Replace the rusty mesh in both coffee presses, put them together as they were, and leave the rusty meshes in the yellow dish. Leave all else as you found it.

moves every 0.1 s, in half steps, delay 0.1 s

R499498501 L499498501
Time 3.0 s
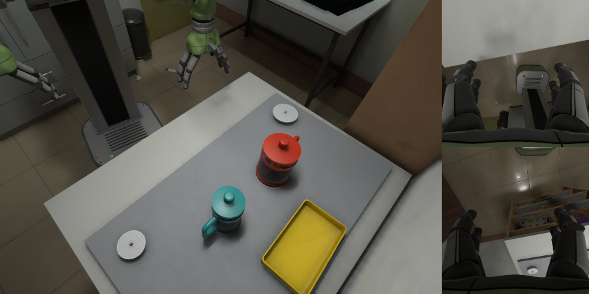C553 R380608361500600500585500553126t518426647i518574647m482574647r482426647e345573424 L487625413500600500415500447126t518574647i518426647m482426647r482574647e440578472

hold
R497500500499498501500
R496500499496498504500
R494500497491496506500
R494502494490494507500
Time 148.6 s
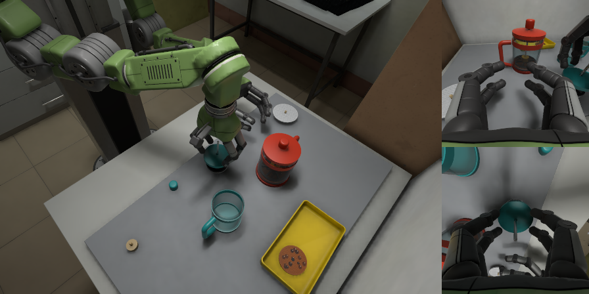C553 R498626340500600500413500550049t518467646i518533646m482533646r482468646e430584369 L525625367553524419416500445036t518526646i518474646m482475646r482526646e436623470

R499500501499442499500t500504500i500495500m500496500r500505500
R497500500500442500500t500504500i500495500m500496500r500505500
R497498500500444500500t500504500i500495500m500496500r500505500
R497500500500444500500t500504500i500495500m500496500r500505500
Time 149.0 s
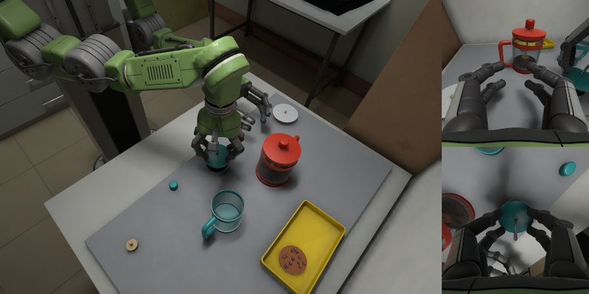C553 R498626340500600500400500508039t518472646i518527646m482528646r482473646e430585369 L525625367553524419416500445036t518526646i518474646m482475646r482526646e436623470

R497502500500446500500t500504500i500495500m500496500r500505500
R497512500500466500500t500504500i500495500m500496500r500505500
R494520500500498500500t500504500i500495500m500496500r500505500
R494520500500548500500t500504500m500496500r500504500
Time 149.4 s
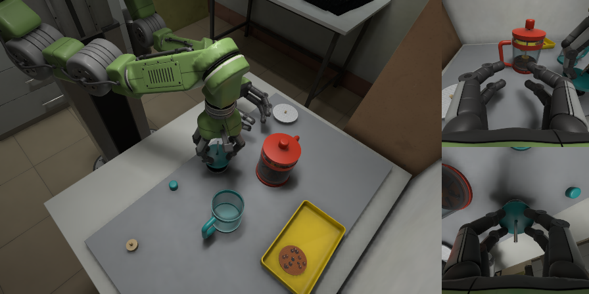C553 R498627340501600500402501479027t518478646i518520646m482523646r482480646e430588369 L525625367553524419416500445036t518526646i518474646m482475646r482526646e436623470

R496520501501594501500t500504501i500496501m500496501r500504501
R497520500501614501500t500504501i500497501r500504501
R497520500501616501500t500504501i500497501m500497501
R497522500501618501500t500505500i500496500m500496500r500505500
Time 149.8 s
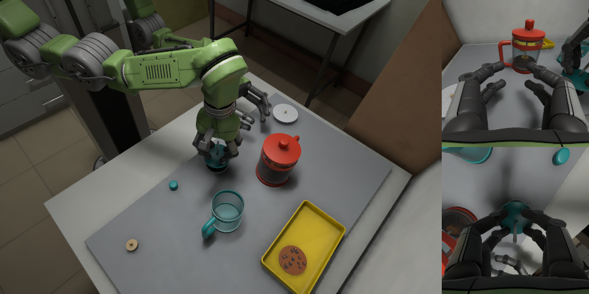C553 R498627340501600500415501552018t518483647i518516646m482520646r482484647e429583369 L525625367553524419416500445036t518526646i518474646m482475646r482526646e437623470

R496522501501618501500t500505500i500499500m500496500r500505500
R496522501501618501500t500505499i500501500m500496500r500505500e496498501
R497522503501618501500t500505500r500504500
R499520501501618501500m500500501r500499501e499502501
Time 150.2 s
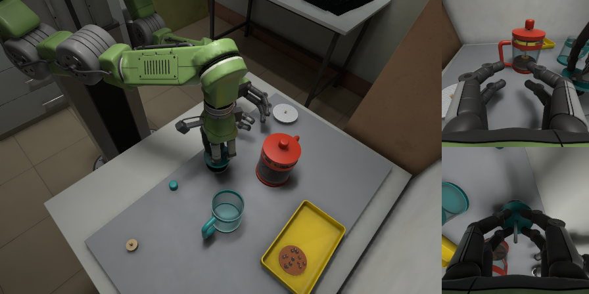C553 R498627340501600499475501597012t518488646i518516646m482517646r482489646e429581370 L525625367553524419416500445036t518526646i518474646m482475646r482526646e437623470

R497520500501618501500t500503501i500502501m500501501e500508500
R496520501503618500500t500504498i500492498m500493498r500507497e499508499
R496520501503618500500i500492498e497510500
R499520501501618501500e499512501
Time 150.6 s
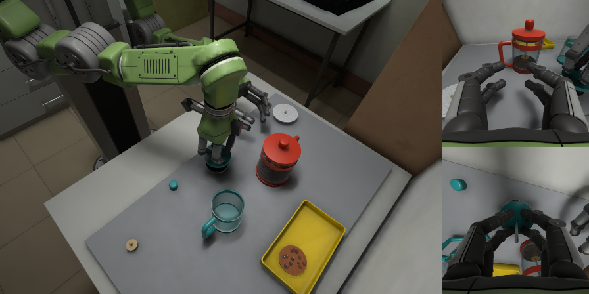C553 R498627340501600500567500574002t519493644i518512644m482513644r482494644e428580370 L525625367553524419416500445036t518526646i518474646m482475646r482526646e437623470

R497518500501618501500e500510500
R496516501500618500500e499508501
R496516501500618500500e497510503
R496516501501618501500e500508500
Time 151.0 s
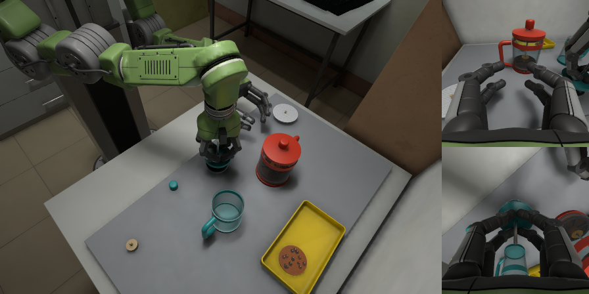C553 R498628340501600499600499496000t519494643i518509644m482510644r482496643e428580370 L525625367553524419416500445036t518526646i518474646m482475646r482526646e437623470

R496516501501618501500e499508501
R496516501501618501500e499508501
R496516501501618501500e500508500
R496516501500618500500e499510501
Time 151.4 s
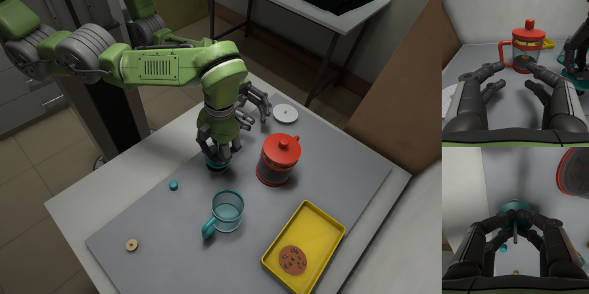C553 R498628340501600500561500421000t519494643i518509644m482510643r482496643e428580370 L525625367553524419416500445036t518526646i518474646m482475646r482526646e437623470

R496516501500618500500e499510501
R497516500501618501500e499508501
R497516500501618501500e500506500
R497516500501618501500e500502500
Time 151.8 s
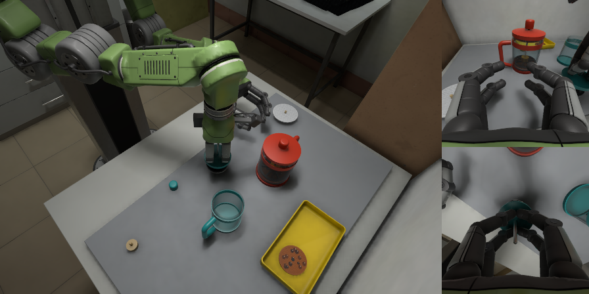C553 R498628340501600500489500401000t518494643i518509644m482510643r482496643e428580370 L525625367553524419416500445036t518526646i518474646m482475646r482526646e437624470

R497512500501610501500e500504500
R497500500501570501500e500496500 Le500502500
R499488501500528500500
R499486501t500501501i500498500m500498500r500503500
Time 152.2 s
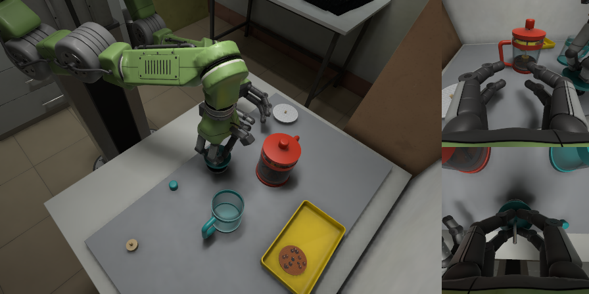C553 R498627340500600500433500426000t518494644i518509644m482511644r482496643e428579370 L525625367553524419416500445036t518526646i518474646m482475646r482526646e437623470

Rt500502500i500497499m500496499r500504499
Rt500497503i500504503m500503503r500496503
Rt500501502i500500502m500500502r500499502
Ri500500502m500499501r500500502
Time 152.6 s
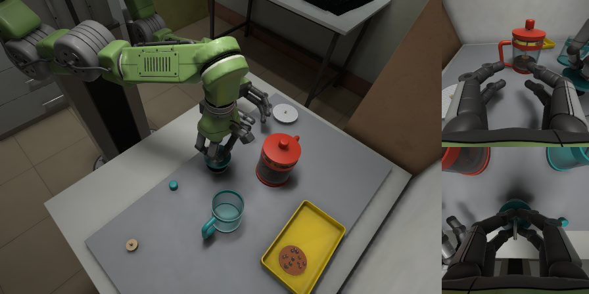C553 R498626341500600500432500427001t518493646i518510645m482511646r482495645e428578370 L525625367553524419416500445036t518526646i518474646m482475646r482526646e436623470

R499498499500492500500t500503500i500497501m500496500
R497498500500468500500i500496500m500496500
R499498501500470500500i500495500m500496500
Ri500495500m500495500
